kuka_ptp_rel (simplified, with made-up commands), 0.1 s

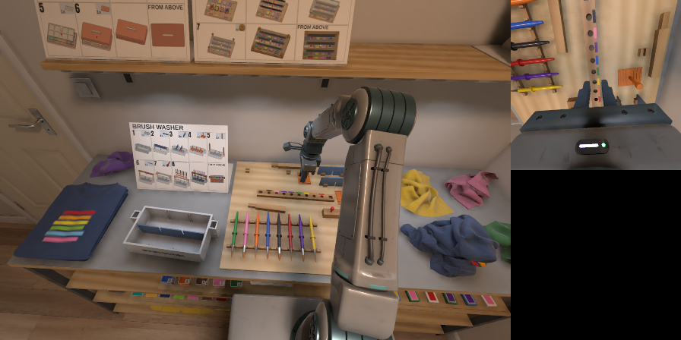R joints 10 45 10 93 -6 43 -86, 620 -10 132, 0 6 -100, 100 -3 0, 21. Torso joints 609. Base. Camera 4 153 801, 69 3 -72, 5 -100 0

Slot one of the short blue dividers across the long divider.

PTP_REL {A1 1.29, A2 1.66, A3 -0.37, A4 -3.19, A5 -1.14, A6 1.51, A7 -1.03}
SET_torso({t1 1.5})
